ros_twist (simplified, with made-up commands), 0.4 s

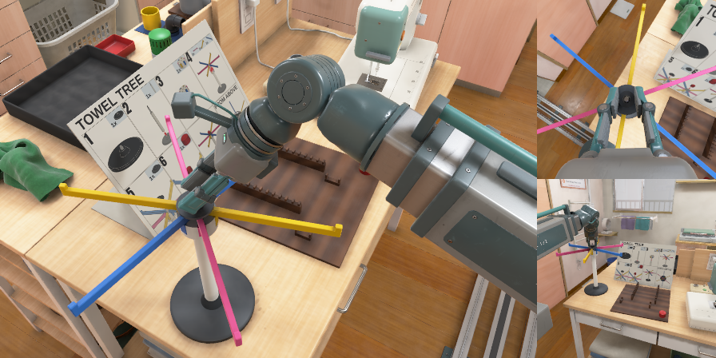R 657 22 319, 55 34 -77, 53 -85 0, 25. Camera 360 331 808, 33 -58 -74, -87 -50 0

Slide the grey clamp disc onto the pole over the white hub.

twist: {linear: {x: 0.000, y: 0.000, z: 0.001}, angular: {x: 0.00, y: 0.00, z: 0.00}}
gripper: {position: 0.044}
